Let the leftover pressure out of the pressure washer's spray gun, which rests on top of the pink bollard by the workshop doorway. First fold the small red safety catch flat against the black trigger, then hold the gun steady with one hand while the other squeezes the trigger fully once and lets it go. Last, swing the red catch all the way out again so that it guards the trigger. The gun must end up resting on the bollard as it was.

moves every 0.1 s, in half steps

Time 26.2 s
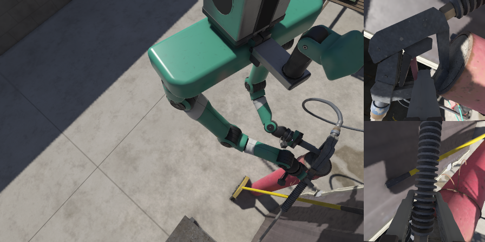C566 R626764278562573471465559573034e533714321 L645755310581495441473585456000e573731396

L506494508525500483500
L503496505
hold
hold
hold
R497506501 L495504503
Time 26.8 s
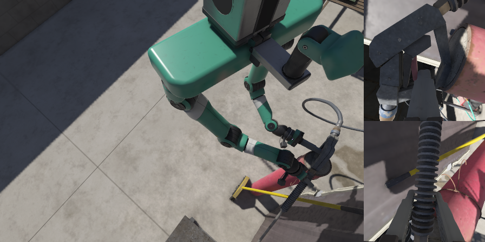C566 R626764278562573471465559573034e533714321 L645754311581496441479591465000e573731397

R497504501 L487506508
R497502501 L465508522
R498500499502500501540 L451506535
R498500499502500501540 L459504531
R500498500500500500540 L477500518
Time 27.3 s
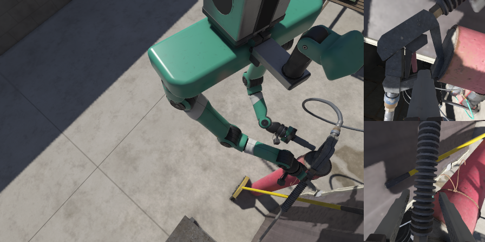C566 R626765278562573472465558573059e533714321 L638756316581496441479591465000e571731403

R500498500500500500528
R500500500
hold
R498498499 L497502501
R487484506495502488500 L481502513
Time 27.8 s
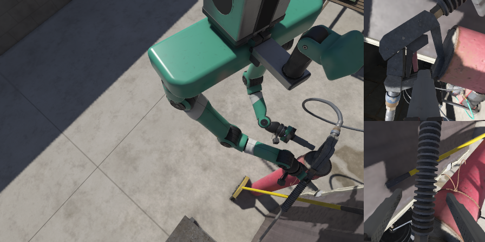C566 R626764278562573471465559573080e533714321 L637756316581496441479591465000e571730404

R473466512492504479500 L459504529501500498540
R452454524492504472500 L437504545500500500540
R438444530493504470500 L426504552500500500540
R423444536493504470500 L426504554500500500540
R414446539492504472500 L429504551500498500540
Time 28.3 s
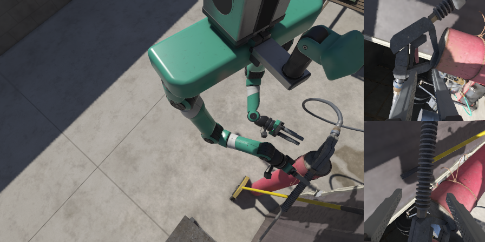C566 R616755283573559466479567571080e516725329 L625756325580496441479591465027e574729414

R411450541492502474500 L439502545501498498540
R418458539494502479500 L450502537500500500539
R443472526496500486500 L469502524
hold
R493496502
